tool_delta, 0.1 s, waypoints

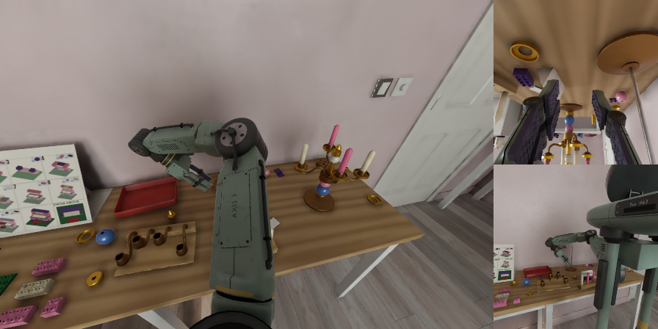R -160 437 481, 68 73 5, -9 1 100, 40. Base. Camera 562, 0 59 80, 100 0 0

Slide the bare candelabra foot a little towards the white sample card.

R498534519487491489500 B500500500
